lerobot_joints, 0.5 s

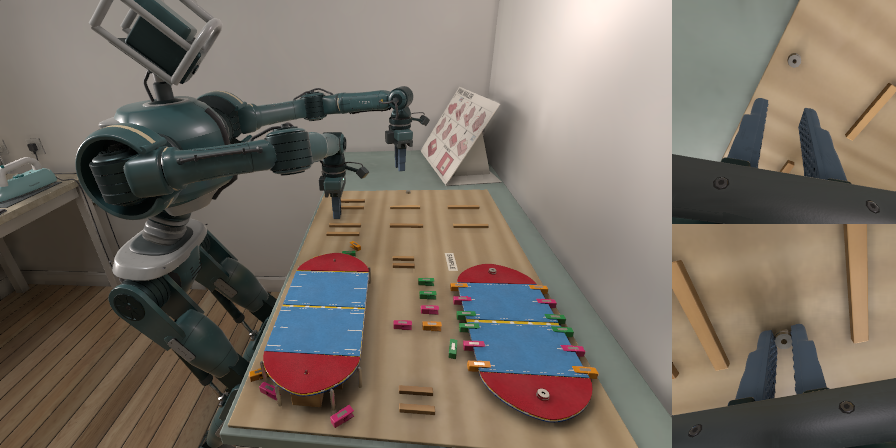R joints 93 -15 -104 73 -82 77 -94, 381 160 19, 0 -1 -100, 1 -100 1, 15. L joints 89 46 -83 68 -93 95 -143, 565 343 102, 0 0 -100, 26 -96 0, 28. Torso joints 326. Base. Camera 552 -829 494, -16 88 -45, 99 14 -7
{"right_j1.pos": 93.3, "right_j2.pos": -15.1, "right_j3.pos": -104.1, "right_j4.pos": 72.6, "right_j5.pos": -82.1, "right_j6.pos": 77.2, "right_j7.pos": -94.1, "right_grip.pos": 13, "left_j1.pos": 89.4, "left_j2.pos": 45.8, "left_j3.pos": -83.3, "left_j4.pos": 68.0, "left_j5.pos": -92.6, "left_j6.pos": 95.5, "left_j7.pos": -142.6, "left_grip.pos": 26, "t1.pos": 326.1, "forward.pos": 0.0, "left.pos": 0.0, "turn_left.pos": 0.0}

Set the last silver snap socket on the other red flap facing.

{"right_j1.pos": 97.4, "right_j2.pos": -14.5, "right_j3.pos": -100.2, "right_j4.pos": 73.3, "right_j5.pos": -79.3, "right_j6.pos": 81.1, "right_j7.pos": -94.1, "right_grip.pos": 0, "left_j1.pos": 86.4, "left_j2.pos": 41.2, "left_j3.pos": -83.9, "left_j4.pos": 59.2, "left_j5.pos": -94.1, "left_j6.pos": 91.5, "left_j7.pos": -134.2, "left_grip.pos": 26, "t1.pos": 326.2, "forward.pos": 0.0, "left.pos": -0.3, "turn_left.pos": 0.0}
